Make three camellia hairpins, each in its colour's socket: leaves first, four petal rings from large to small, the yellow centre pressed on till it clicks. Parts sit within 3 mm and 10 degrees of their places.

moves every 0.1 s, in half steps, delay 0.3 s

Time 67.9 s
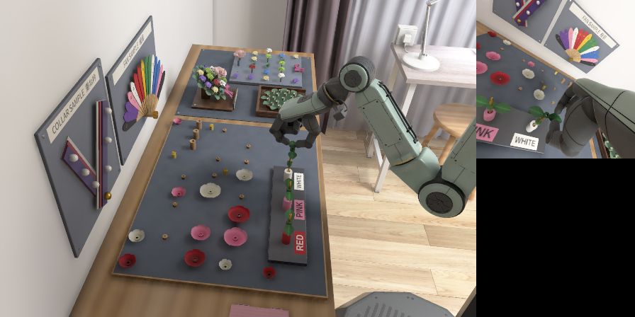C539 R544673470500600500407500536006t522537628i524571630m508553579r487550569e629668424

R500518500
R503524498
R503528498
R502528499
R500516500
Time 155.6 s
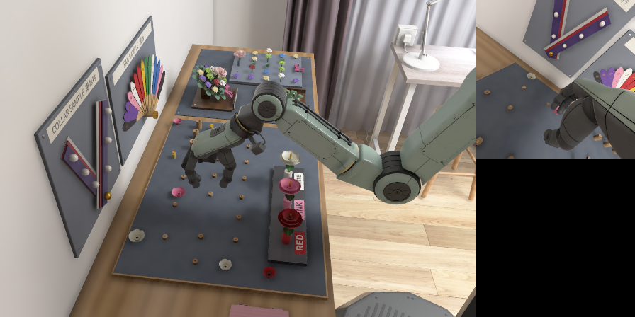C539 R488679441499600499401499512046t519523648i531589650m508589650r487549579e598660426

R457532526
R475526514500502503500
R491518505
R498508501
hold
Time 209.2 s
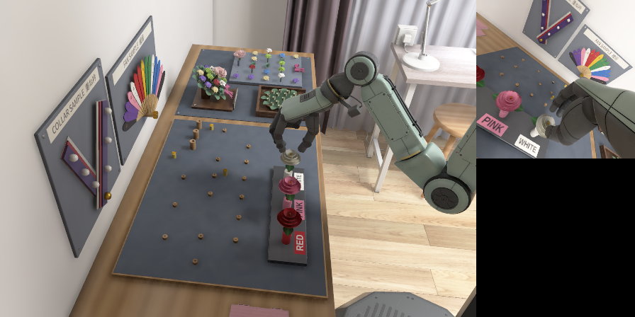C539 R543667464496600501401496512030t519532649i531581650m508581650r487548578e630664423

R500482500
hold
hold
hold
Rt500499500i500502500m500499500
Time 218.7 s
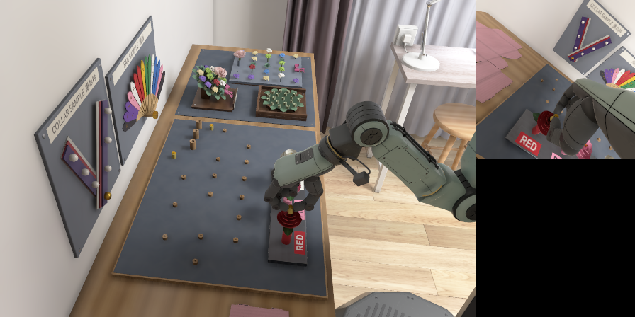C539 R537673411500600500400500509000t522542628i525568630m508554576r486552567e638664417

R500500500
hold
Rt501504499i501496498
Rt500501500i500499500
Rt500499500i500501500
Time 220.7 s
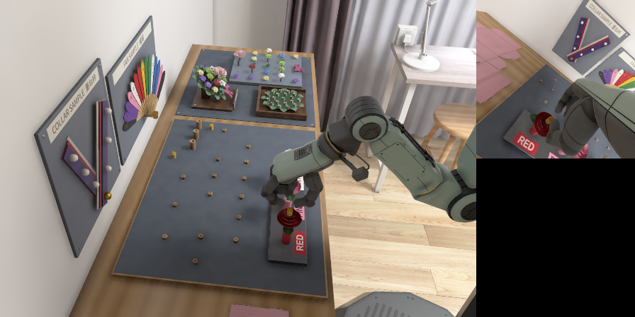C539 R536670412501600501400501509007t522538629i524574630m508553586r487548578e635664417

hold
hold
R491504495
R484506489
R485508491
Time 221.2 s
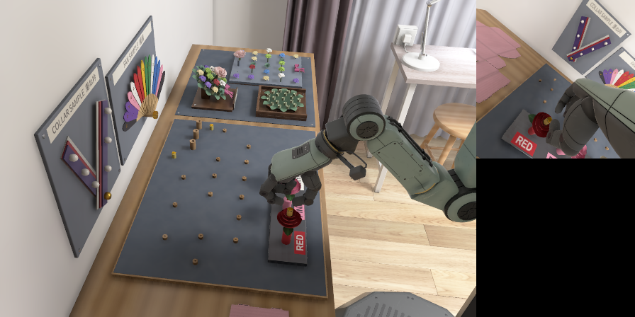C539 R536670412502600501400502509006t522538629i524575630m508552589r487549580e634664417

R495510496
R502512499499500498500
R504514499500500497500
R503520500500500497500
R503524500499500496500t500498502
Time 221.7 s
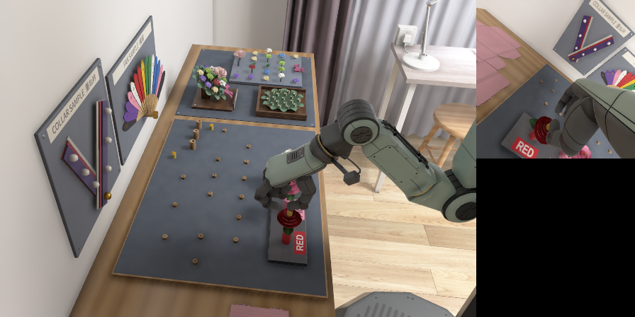C539 R533672411502600501400502509006t522539628i524575630m508552590r487549580e632664417

R501528502501500494500t501497503
R500530500501500494500t501496504
R500530500t501495506
hold
Rt501494508
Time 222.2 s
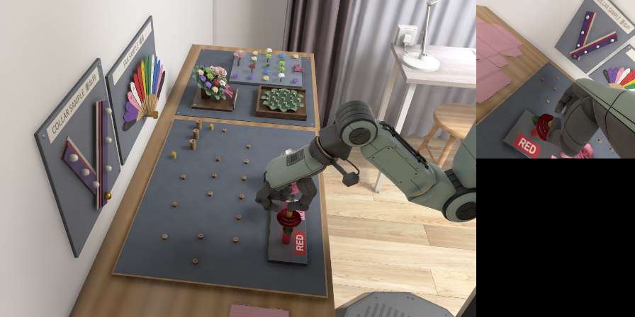C539 R534674411505600501401505509003t522541624i524575630m508552590r487549580e632664417

hold
R500526500500500500500t502491510i500502500
R500518500501500502500t502490510
R500506500501500504500t502489511
R498498501501500504500
R497490502501500504500t501490508
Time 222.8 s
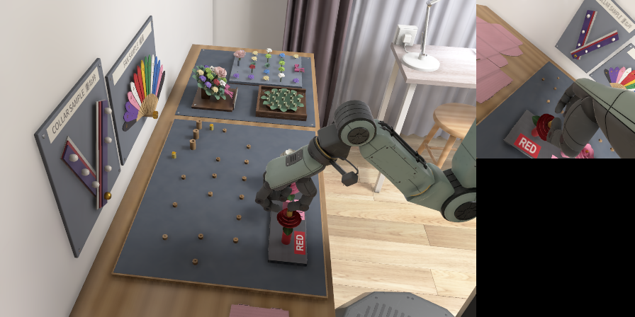C539 R534673410506600501401506509004t522540624i524575630m508552590r487549580e631664417

R492484509
R483482521t500495502
R463494544501502502500t499503496
R445508566501504502500t499507494
R436516575498506501500t499507494
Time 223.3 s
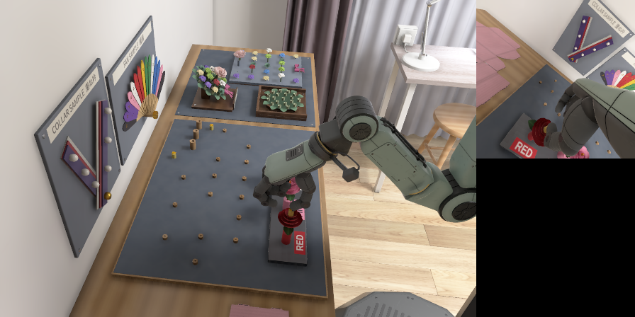C539 R532670411503600501400503509015t523530635i524576630m508552590r487549580e630664417

R438520576
R438524576501504502500
R436524575501504502500
R436524575500504503500
R436524575501506504500
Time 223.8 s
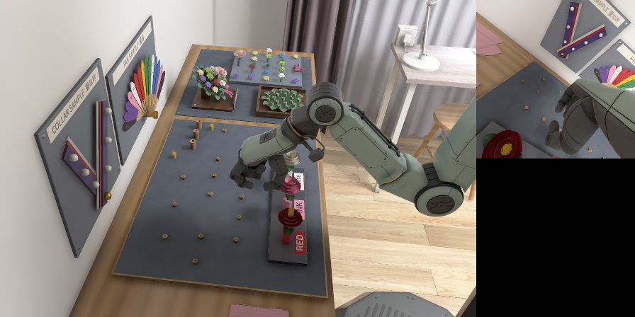C539 R518672428503600500401503512009t522536629i524576630m508552590r487549580e618662420

R438524576
R436524575501504502500
R436524575501506502500
R436524575
R436524575501504504500
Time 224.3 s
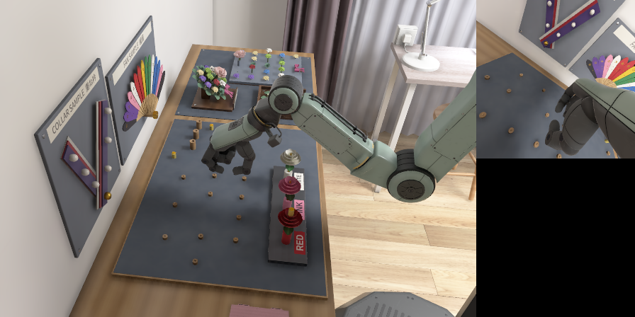C539 R501679449502600500401502516009t522536629i524576630m508552590r487549580e605658427

R436522575501504504500
R436524575502506503500
R438524573
R441522568500504503500
R445518566500504503500
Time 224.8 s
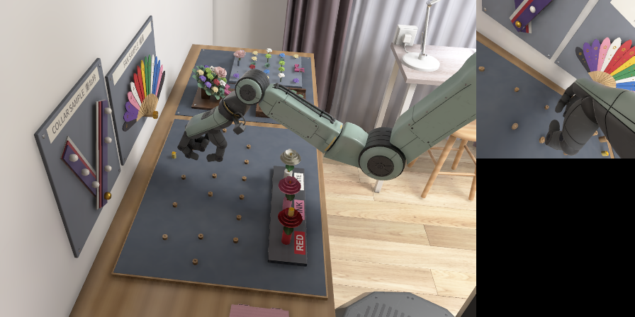C539 R483686470501600499402502520009t522536629i524576630m508552590r487549580e590650437

R453516554502504503500
R463514544
R474510528
R484504515501502502500
R492502506
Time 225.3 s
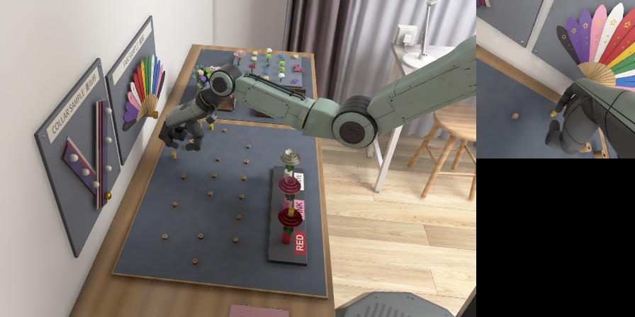C539 R468692488501600499403501524009t522536629i524576630m508552590r487549580e575636448

hold
R500498500
hold
hold
R491508495
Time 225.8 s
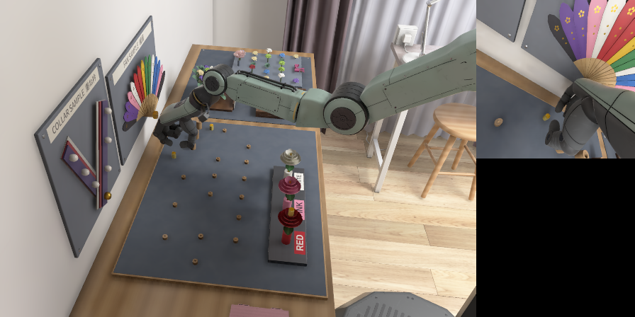C539 R464693493500600500403500525009t522536629i524576630m508552590r487549580e571631451

R484516489
R487524490
R495532494
R499526498
R500514500
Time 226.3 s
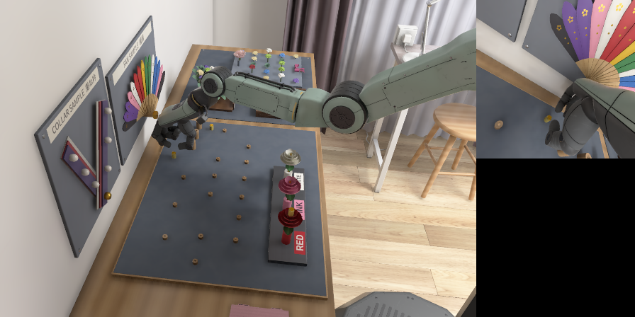C539 R462695492500600500403500525009t522536629i524576630m508552590r487549580e569629451

R501506502
hold
hold
R500500500
Rt500499500i500498500
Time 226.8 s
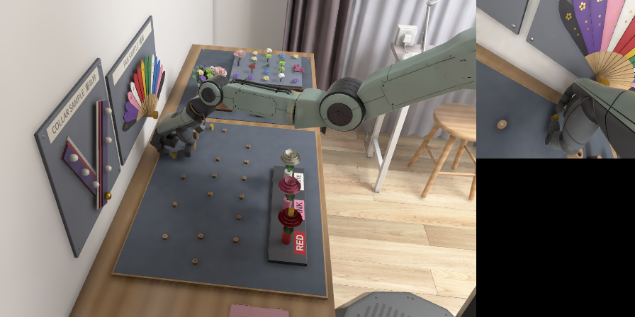C539 R461700491500600500403500525009t522536629i524576630m508552590r487549580e568628451

Rt500502500i500495500
hold
Rt500504500i500495500
Ri501495500
Rt500503500i501495500
Rt500503500i501495500
Rt500500499i500499499
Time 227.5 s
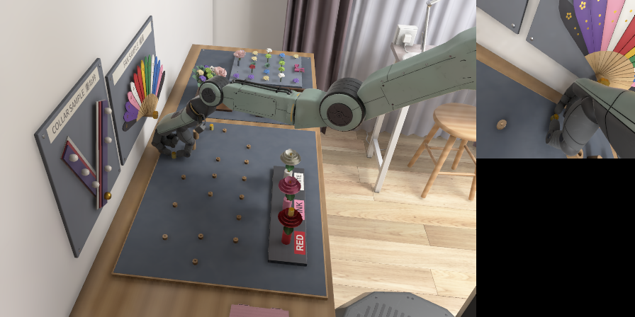C539 R461701491500600500403500525004t522538629i524572631m508552590r487549580e568628451

Rt501502498i500498498m500500497r500500497
Rt501504497i500497497m500499496r500500496
hold
Rt501505498i501495498m500500496r500500497
Rm500500496r500500497
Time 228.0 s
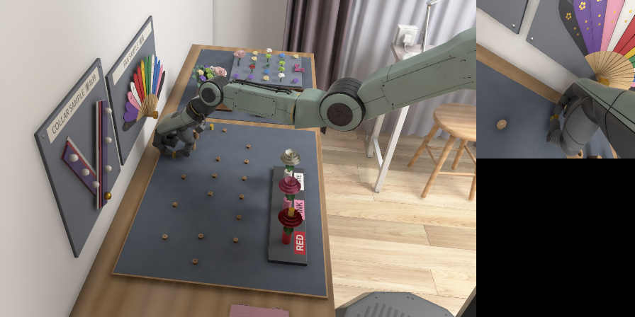C539 R461700491500600500403500525001t522540629i525568630m508552589r487549579e568628451

Rm500500496r500500497
Rm500500496r500500497
R500496500m500500496r500501497
R505480496
R511462491m500501497r500501497
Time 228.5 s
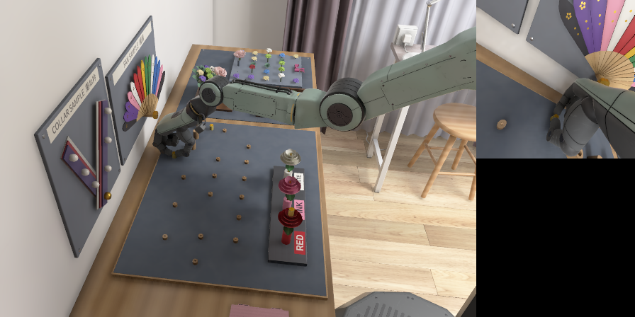C539 R461701491500600500403500525000t522541628i525567630m508552582r487549573e568628451

R527460482
R539466475500498500500
R545470470m500501499r499501498
R553470464
R561474458
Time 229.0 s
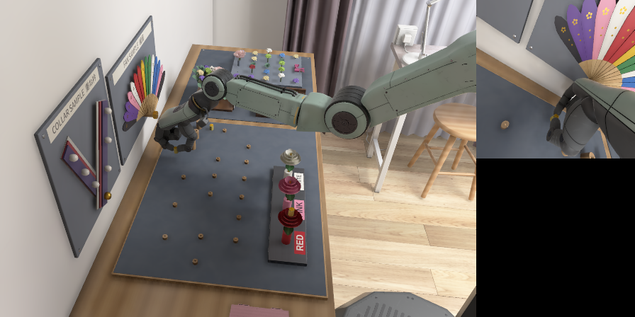C539 R464694489500600500403500525000t522541628i525567630m508553577r487550569e572633449

R570476453499498498500
R576476448
R583478444
R583478444498498497500
R583478444
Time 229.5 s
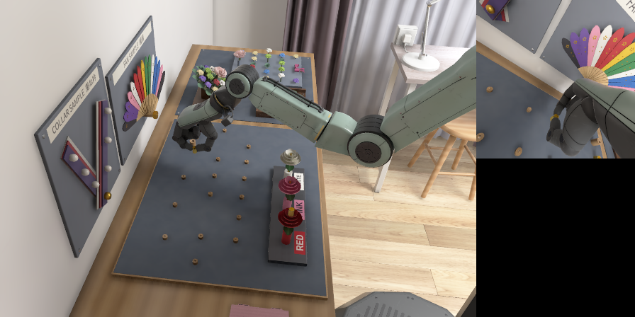C539 R478686480499600501403499524001t522541628i525567630m508554576r486551567e587647441

R583478444499498498500
R583480444
R583478444498498497500
R581478445
R581478445500498497500
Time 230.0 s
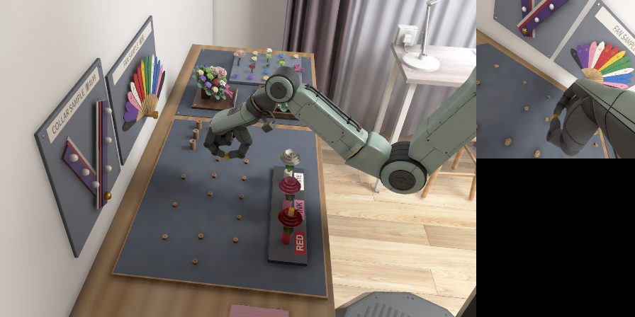C539 R503679463499600500403499523001t522541628i525567630m508554576r486551567e606658431

R581478445500496497500
R580480446
R572482452
R556486462
R539490472
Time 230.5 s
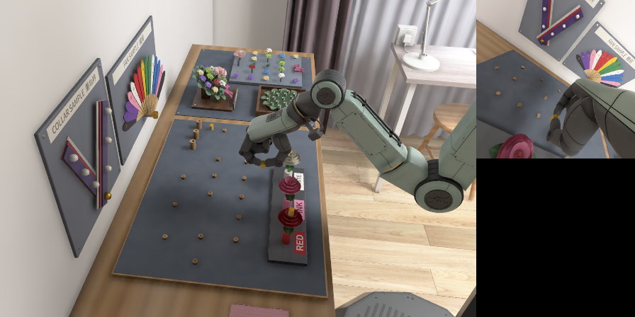C539 R525672448499600501402499521001t522541628i525567630m508554576r486551567e624663422

R524494482
R514498492
R505500496499498498500
hold
hold
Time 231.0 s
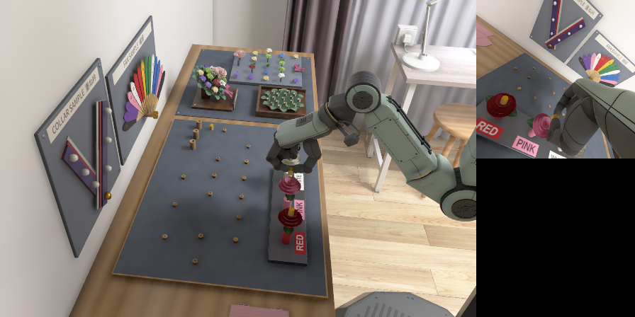C539 R540668439499600500402499521001t522541628i525567630m508554576r486551567e636664418

hold
hold
R500504500
R497510500
R497516500
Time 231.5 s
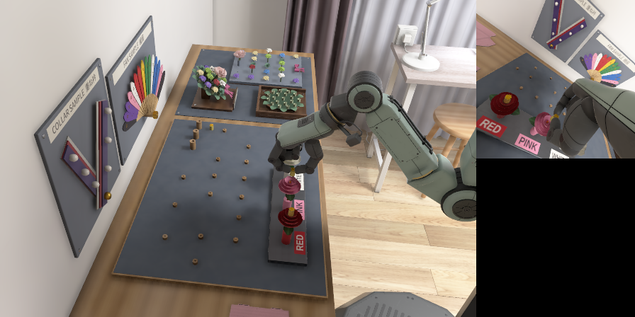C539 R540668438500600500402500520001t522541628i525567630m508554576r486551567e636664418

R499518498
R500516500
R498512501
R498510501
R500510500
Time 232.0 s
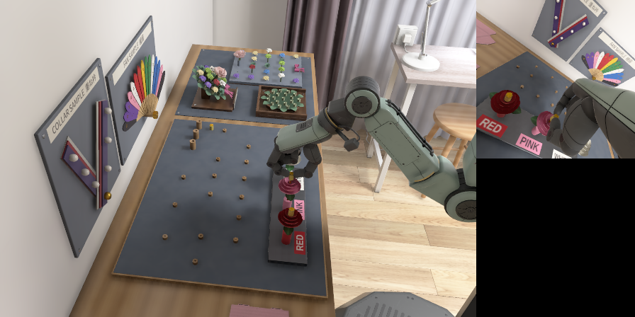C539 R540672438500600500402500520001t522541628i525567630m508554576r486551567e638664417

hold
hold
hold
Rt500502500i500498499
Rt500501500i500499500
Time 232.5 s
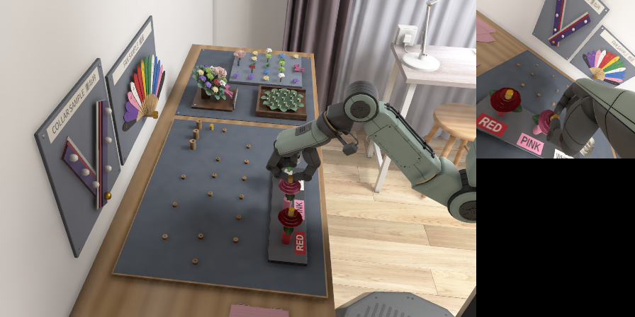C539 R540674438500600500402500520001t522541628i525567630m508554576r486551567e639664417

Rt500499500i500501500
hold
Rt500499499i500501499
Rt500499500i500501500
Rt501496500i500504500
Ri500503500
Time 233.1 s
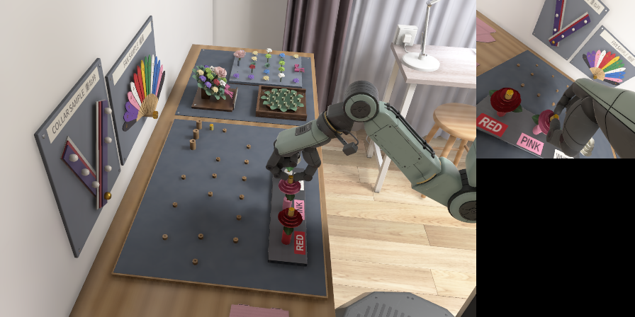C539 R540674438500600500402500520003t522539628i525568630m508554576r486551567e639664417

Rt500498500i499504500m500499503r500499503
Rt499501500m500500507r500499506
R500492503t499502500m500500507r501499506
R500478503i500501500m500500507r501499507
R496476505502500499500t500501501m500499506r500499506
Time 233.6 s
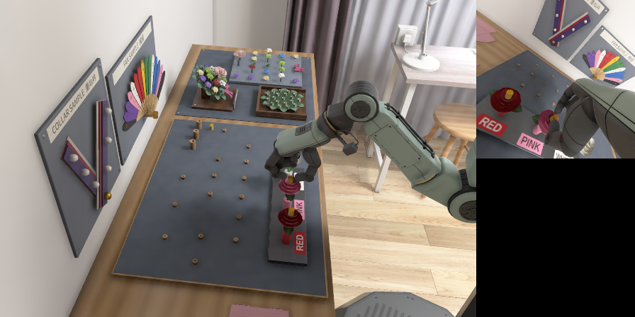C539 R540674438500600500402500520008t523536628i524572630m508553577r486551568e639664417

R493486508502500496500m500500503r500499505
R493494508502500496500m500500503
hold
Rr500500501
hold
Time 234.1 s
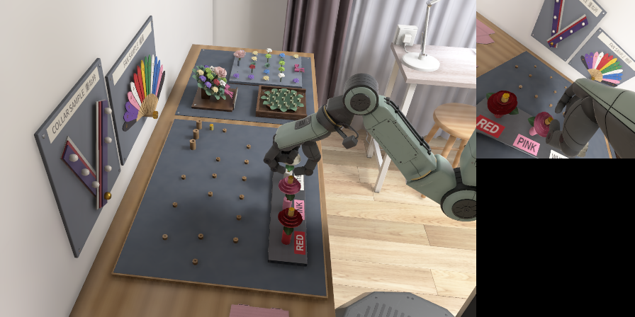C539 R539670439501600501402501520007t522538629i524575630m508552587r486549578e635664418

hold
hold
R492504496
R485506491
R487508493
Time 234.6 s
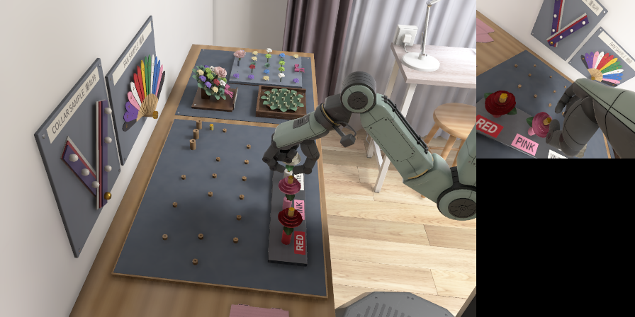C539 R539670440502600501402502520007t522538629i524575630m508552589r487549580e634664418

R494510495
R500512497499500498500m500500501
R504514499
R503520500499500496500
R503524500
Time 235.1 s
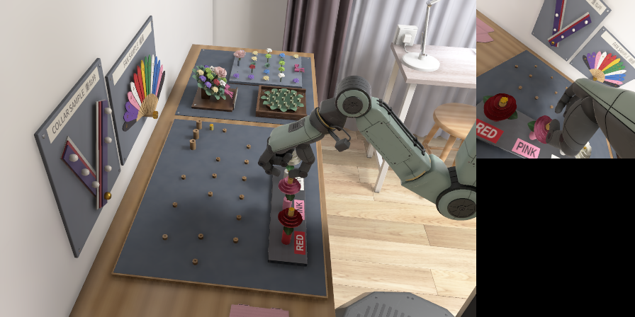C539 R536672438502600501402502520006t522538629i524575630m508552589r487549580e633664418

R500528500499500496500t501497503
R500532500499500496500t501496504
Rt502496506
R500530500t502495508
Rt502494509
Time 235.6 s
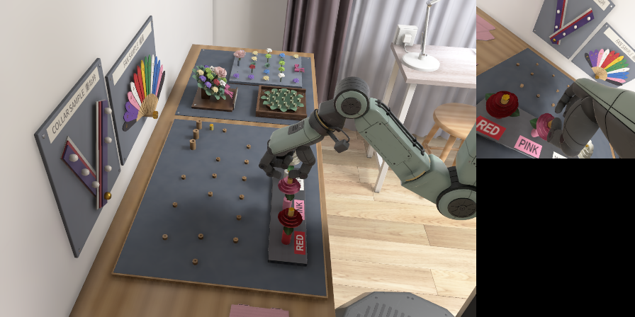C539 R537674438505600500402505520004t521540624i524575630m508552590r487549580e633664418

hold
R500528500t503492509i500502500
R500518500500500500500t503491510
R497506500502500503500t503490511
R497498500501500504500t502490510
R498492501501500504500t502490508
R494486512501504504500
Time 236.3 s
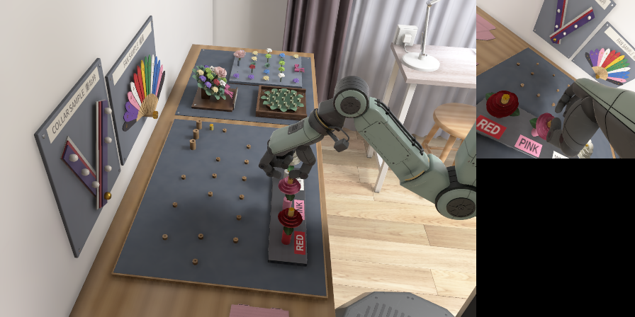C539 R537673438505600500402505520005t522540626i524576630m508552590r487549580e632664419

R488484527501508502500t501494502
R473494554500512500500t499502497
R460510579500518500500t498506494
R454520591501520502500t498507494
R454524591501520502500
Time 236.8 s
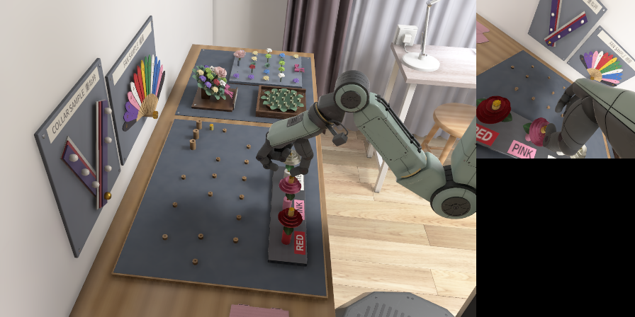C539 R535669441502600501403502523016t524529636i524576630m508552590r487549580e629664420

R456526590501522502500
R454526591501522502500
R454526591502522503500
R454526591502522503500
R456528590501520502500
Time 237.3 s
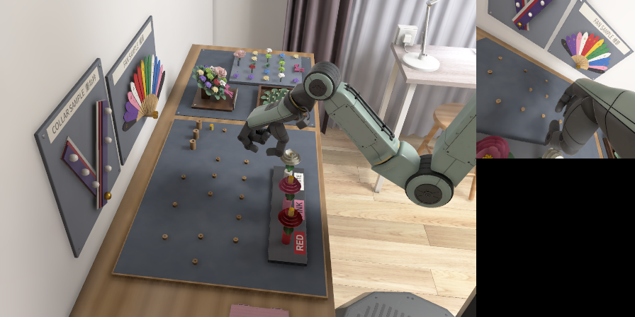C539 R523674465503600500408502540009t522536629i524576630m508552590r487549580e617662427

R456526590501522502500
R454526591502522503500
R454526591502522503500
R454528591502522503500
R454526591502520503500
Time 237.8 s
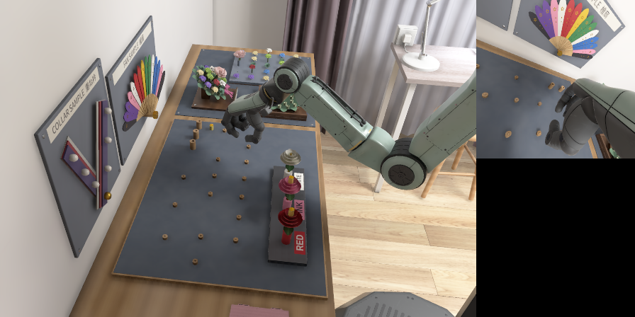C539 R510682490502600499418502558009t522536629i524576630m508552590r487549580e605657437

R456524587501520502500
R458524583502520503500
R465520570504516502500
R473514554503514500500
R481508535502510503500
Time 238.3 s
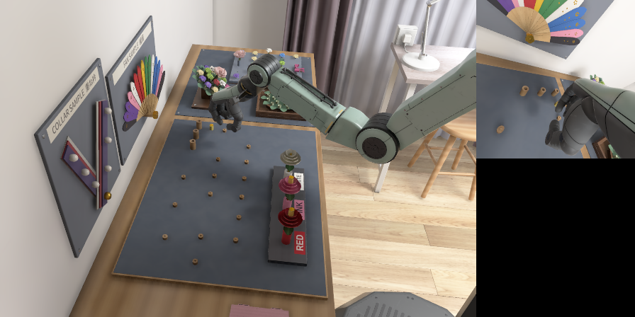C539 R498689515501600498431502573009t522536629i524576630m508552590r487549580e591647449

R490506520
R496504508501502502500
hold
R499500498
hold
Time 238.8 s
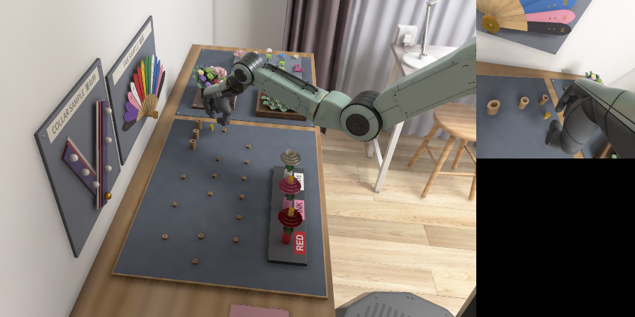C539 R491693528500600499439501580009t522537629i524576630m508552590r487549580e583638457

hold
hold
R488506501
R480516500
R483524501
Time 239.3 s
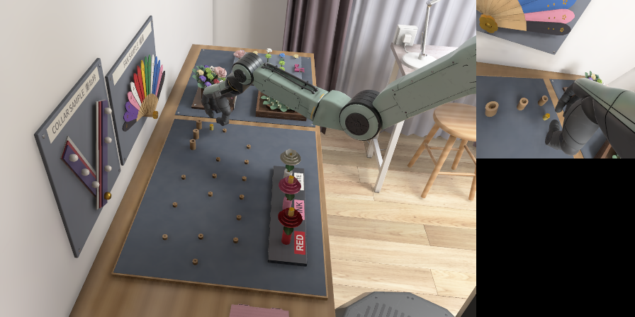C539 R491693529500600500440500580009t522537629i524576630m508552590r487549580e583638457

R493530501
R498526501
R500516500
R500506500
hold
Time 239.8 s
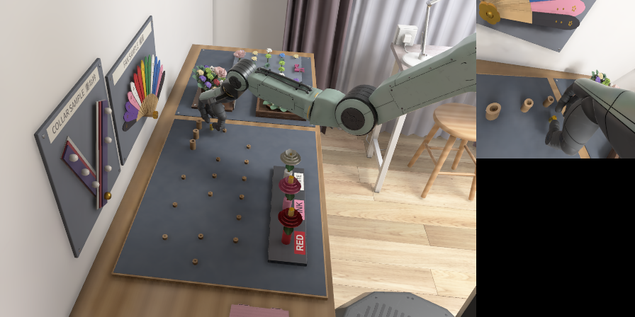C539 R488699529500600499440501580009t522537629i524576630m508552590r487549580e580636458

R500500500
hold
Rt500498500i500498500
Rt500502500i500495500
hold
Rt500503500i500495500
Rt500503500i501495500
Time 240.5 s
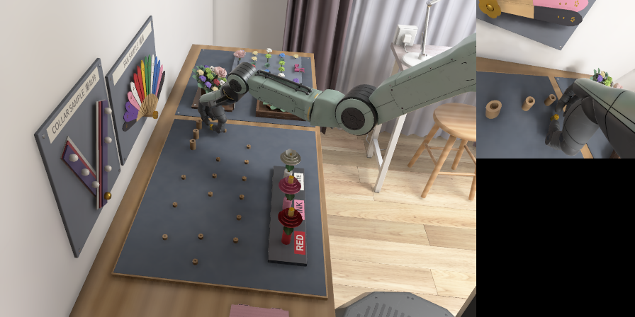C539 R488701529500600500440500580009t522536629i524575630m508552590r487549580e580635458

Rt500503500i501495500
Rt500503500i501495500
Rt500500499i500499499
Rt500502498i500498498m500500498r500500498
Rt501504497i501496497m500499496r500500496
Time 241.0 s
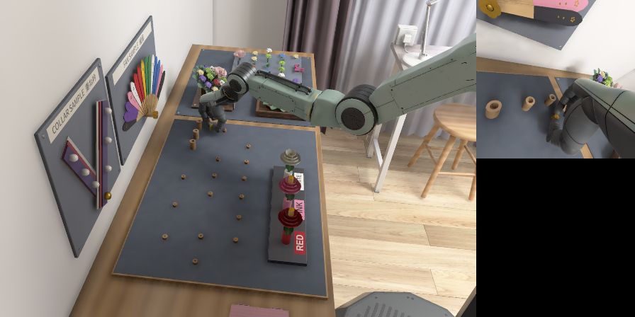C539 R488701529500600500440500580001t522540629i525568631m508552590r487549580e580635458

hold
Rt501505498i501495498m500500496r500500496
Rt500505499m500500496r500500497
Rm500500496r500500497
Rm500500496r500501497
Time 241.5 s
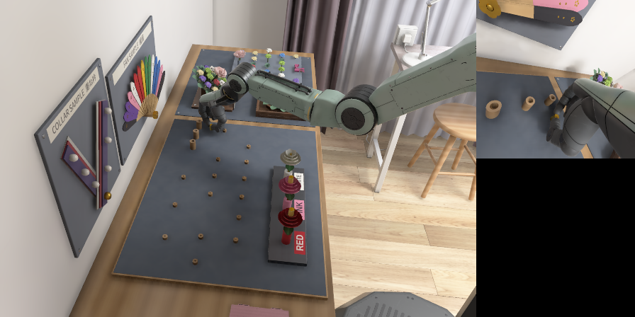C539 R488701529500600500440500580000t523540628i525567630m508552586r487549576e580635458

R500496500
R503478498500498500500m500500496r500501497
R507458492500494500500
R518448481500492500500m500501497r500501497
R530448467500490500500
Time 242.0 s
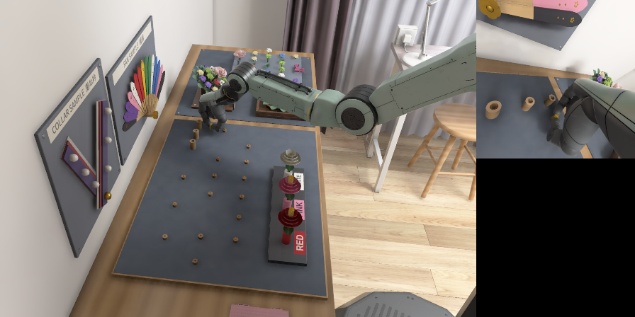C539 R488700529500600500440500580000t522541628i525567630m508552580r487550571e580635458

R537450456499488498500
R545458447499488498500m500501499r500501499
R553466438499486498500
R562472429499486498500
R565474424499486498500
